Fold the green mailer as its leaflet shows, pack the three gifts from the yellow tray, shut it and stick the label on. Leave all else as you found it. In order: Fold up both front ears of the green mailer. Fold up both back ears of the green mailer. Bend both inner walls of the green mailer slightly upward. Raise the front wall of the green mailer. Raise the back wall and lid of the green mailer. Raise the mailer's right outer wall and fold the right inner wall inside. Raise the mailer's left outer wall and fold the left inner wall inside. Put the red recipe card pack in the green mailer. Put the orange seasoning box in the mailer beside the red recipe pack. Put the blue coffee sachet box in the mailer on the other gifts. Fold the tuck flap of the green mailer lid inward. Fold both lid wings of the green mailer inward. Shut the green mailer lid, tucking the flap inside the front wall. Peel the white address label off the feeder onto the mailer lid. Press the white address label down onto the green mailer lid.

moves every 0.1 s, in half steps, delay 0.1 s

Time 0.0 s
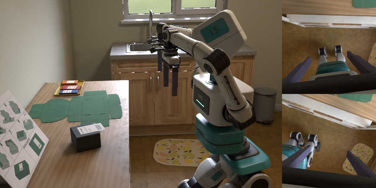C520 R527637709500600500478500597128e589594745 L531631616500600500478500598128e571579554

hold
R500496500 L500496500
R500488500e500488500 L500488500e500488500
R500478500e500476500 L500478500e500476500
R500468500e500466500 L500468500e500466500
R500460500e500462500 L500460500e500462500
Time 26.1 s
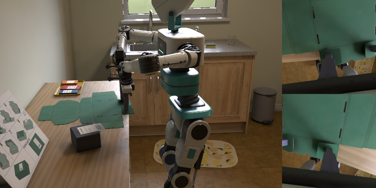C520 R464674713503599484482516597000e467588796 L473674667497599516482484597000e505588590

R453444530519500503500e501458484 L468444457480500495500
R439462531517500502500 L454462450481500497500
R428480529514500502500 L444480446487500496500
R414490529510500501500 L431490439491500498500e493492510
R400494533507500501500 L419494431493500499500
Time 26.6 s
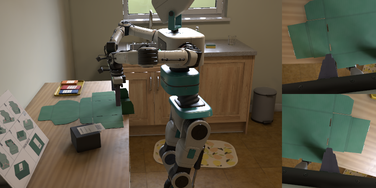C520 R446665721501600498482502598000e467582793 L459665653500600502482498598000e504582593

R395500534504500501500 L416498429
R395502534e492508485 L416502429
R395504534e491510481 L416504429499500501500
R398504531e489512474 L418506433
R413504526 L428504442
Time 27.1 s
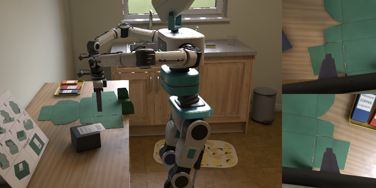C520 R418665730501600500482501598000e464585788 L436665634501600501482499598000e500585596

R434504521 L446504456
R462502512 L471502476
hold
hold
hold
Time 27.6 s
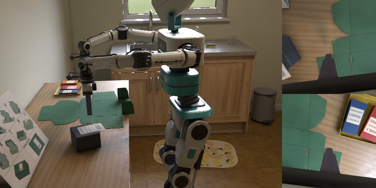C520 R409666733500600500482500598000e463587784 L429666628500600500482500598000e497588599

R494536500 L490536499
R489570498 L484570499
R491574495 L489574503e486534515
R498554493 L495554506e493518510
R502528491 L499528510
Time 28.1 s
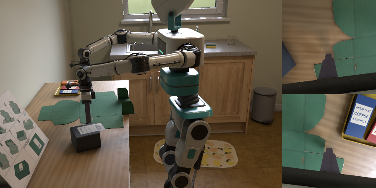C520 R408679732501600500482500598000e462594781 L426679628500600500482500598000e495594602

R502508489 L499510513
R500500492 L496502513
L498500511
L499494510500502500500
L499486510
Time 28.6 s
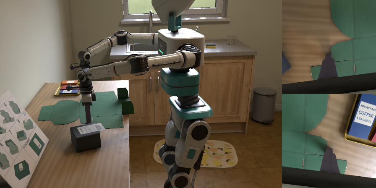C520 R408681731500600500482500598000e462595780 L426680631500600499482501598000e494594604

L498476511509500502500
L498470514519500503500
L495462520526500505500
L494458527530500506500
L493462537530502506500
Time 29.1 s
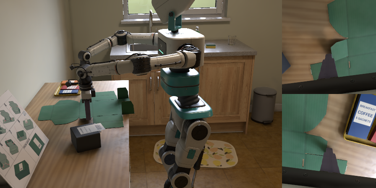C520 R408681732500600501482499598000e462595780 L426672633497599515482485597000e497593598

L492470544526502505500
R501500493 L491480554
L490494564503500500500
L487504564493500499500e469492542
L486514563490500499500e467492551
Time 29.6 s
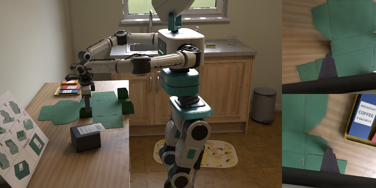C520 R408680731500600500482500598000e462595780 L423667647496597523483476596000e495593603

L488532557493500499500e471508547
L492548547e478524536
L494552533e487524523
L497548519
R501500496 L498528509
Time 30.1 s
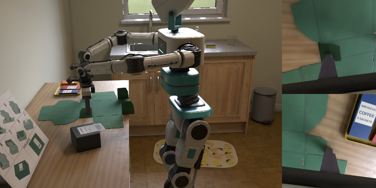C520 R408681731500600500482500598000e462595780 L421679659497598520482479596000e489598612

R501498490 L499510501
R502496489
R502488489
R502478486491500498500
R502470483481500497500e505486521 L500508503
